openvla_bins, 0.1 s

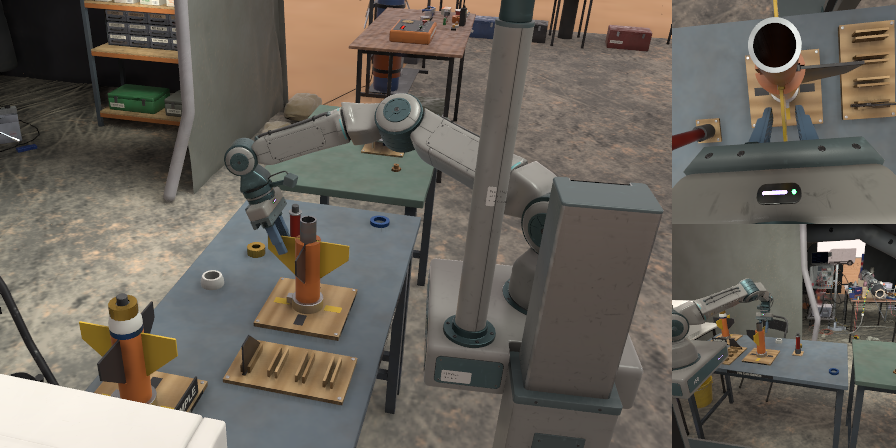R -118 47 1524, 38 86 34, -23 45 -86, 32. Base. Camera 1685, 3 -88 -47

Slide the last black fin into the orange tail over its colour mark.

127 124 126 128 128 128 74 128 128 128
